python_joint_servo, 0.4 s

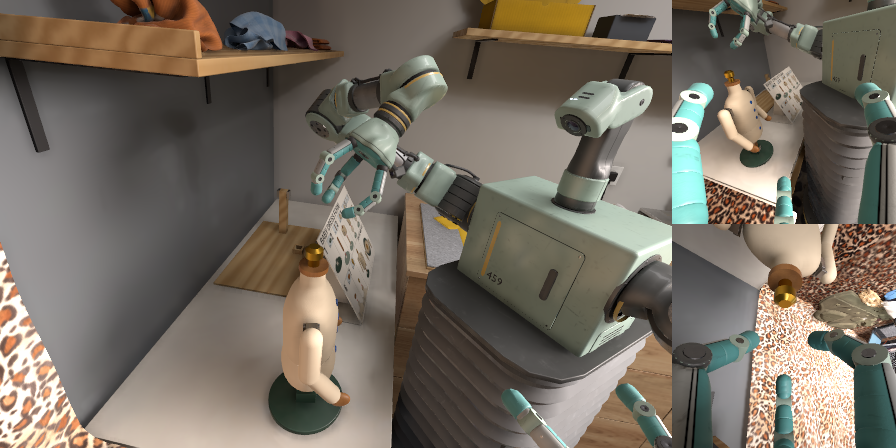R joints 120 45 -65 132 -133 133 153, 407 -184 498, 66 5 -75, 30 90 32, 56, tips 0 -36 146, 31 18 146, -31 18 146. L joints 36 56 -12 107 -61 102 -156, 353 215 405, -28 -96 -7, -90 23 37, 142, tips 0 82 147, 71 -41 147, -71 -41 147. Torso joints 324. Base. Camera 670 281 731, -45 -76 -47, -88 47 8
right.servo_j([2.098, 0.790, -1.127, 2.310, -2.316, 2.325, 2.678])
right.gripper.move(0.056)
right.move_thumb(0.000, -0.036, 0.146)
right.move_index(0.031, 0.018, 0.146)
right.move_middle(-0.031, 0.018, 0.146)
left.servo_j([0.637, 0.978, -0.210, 1.867, -1.069, 1.782, -2.714])
left.gripper.move(0.142)
left.move_thumb(0.000, 0.082, 0.147)
left.move_index(0.071, -0.041, 0.147)
left.move_middle(-0.071, -0.041, 0.147)
torso.move(0.324)
base.move(0.000, 0.000, 0.000)

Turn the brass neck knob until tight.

right.servo_j([2.102, 0.793, -1.122, 2.319, -2.321, 2.324, 2.683])
right.move_thumb(0.000, -0.037, 0.146)
right.move_middle(-0.032, 0.018, 0.146)
